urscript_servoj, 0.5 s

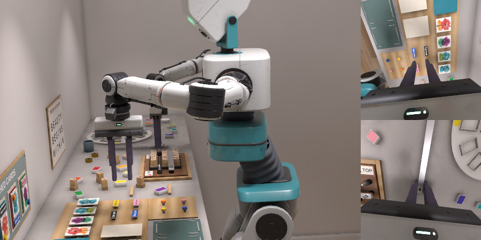R joints 91 74 -102 121 85 -81 -138, 368 -331 839, 0 0 -100, 8 -100 0, 18. L joints 127 81 -120 119 -82 93 -44, 359 380 942, 0 0 -100, 99 15 0, 31. Torso joints 326. Base. Camera 24 1797 1422, 11 -97 -22, -99 -11 -4
servoj([1.5864, 1.2975, -1.7716, 2.1114, 1.4799, -1.4098, -2.4057]) # right
rq_move(219) # right
servoj([2.2244, 1.4125, -2.1031, 2.0823, -1.4295, 1.6238, -0.7736]) # left
rq_move(192) # left
set_torso([0.326])
set_base([0.000, 0.000, 0.0000])

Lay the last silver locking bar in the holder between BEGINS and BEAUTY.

servoj([1.6899, 1.2726, -1.6569, 2.1603, 1.6144, -1.5713, -2.2559]) # right
rq_move(237) # right
set_base([0.000, 0.000, -0.0003])
